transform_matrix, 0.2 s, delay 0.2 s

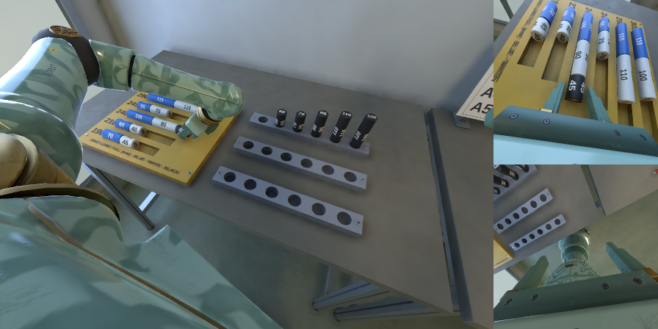R 399 -100 354, 0 0 -100, 0 -100 0, 110. L 408 486 34, -18 69 -70, 97 25 0, 42. Base. Head 38 52. Camera 144 46 470, 49 38 -79, 61 -79 0
right matrix: 1.000 0.000 -0.001 0.399 0.000 -1.000 0.000 -0.100 -0.001 0.000 -1.000 0.354; gripper: 0.110
left matrix: -0.179 0.967 -0.180 0.408 0.674 0.254 0.694 0.486 0.717 0.003 -0.697 0.034; gripper: 0.042
base: 0.000 0.000 0.000
head: 0.661 0.906

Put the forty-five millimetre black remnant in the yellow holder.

left matrix: -0.199 0.967 -0.159 0.411 0.748 0.254 0.613 0.480 0.633 0.003 -0.774 0.059; gripper: 0.056
head: 0.660 0.906
